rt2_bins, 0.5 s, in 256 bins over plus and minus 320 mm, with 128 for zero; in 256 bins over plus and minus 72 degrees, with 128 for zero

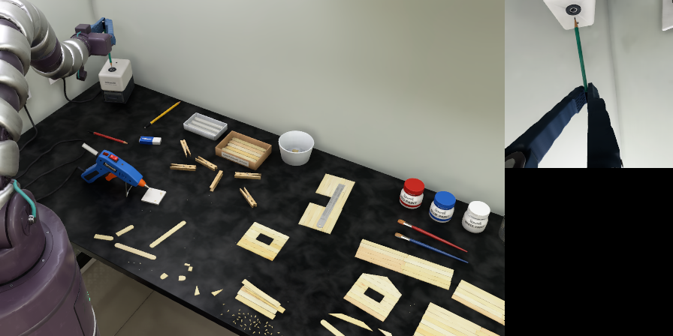R 254 878 1007, 37 91 -16, -93 38 0, 5. Camera 304 -721 1807, 18 72 -67, 97 -25 0

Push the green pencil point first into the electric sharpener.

0 128 128 125 128 128 128 254
